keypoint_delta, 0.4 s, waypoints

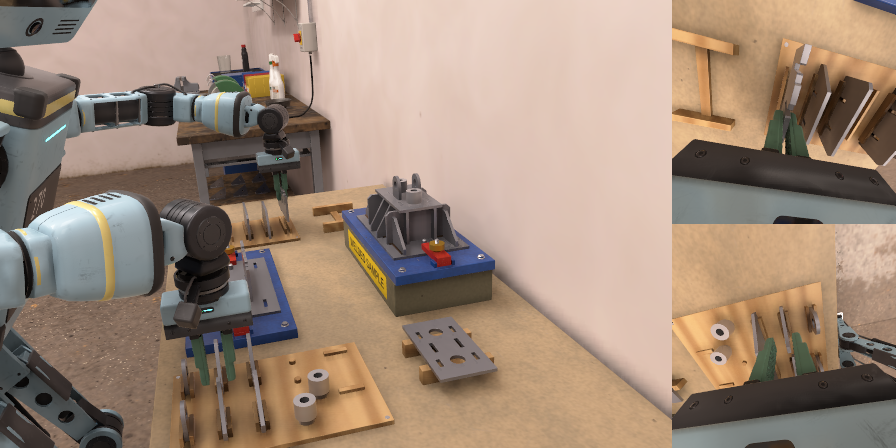R -193 442 676, 0 100 0, -97 0 -23, 23. L -179 442 1514, 0 100 0, -97 0 -23, 6. Base. Camera 536, -2 33 94, 100 7 0

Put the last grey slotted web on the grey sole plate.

R499500499501501500501501501 L478457410505501504494501502 B501501500
